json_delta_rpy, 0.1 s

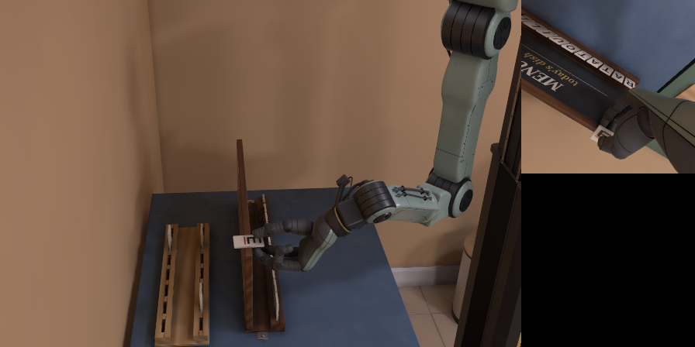R 541 168 222, 99 -13 0, 0 1 -100, 17, tips 20 38 149, 31 73 150, 8 74 150, -14 48 80. Camera 616 1314 1060, -6 -86 -50, -100 6 0

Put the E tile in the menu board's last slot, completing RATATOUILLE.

{"arm": {"grip": 0.08, "thumb": {"thumb_x": -0.4, "thumb_y": 1.5, "thumb_z": 0.0}, "index": {"index_x": 0.0, "index_y": -2.6, "index_z": 0.1}, "middle": {"middle_x": 0.0, "middle_y": -2.0, "middle_z": 0.0}}}
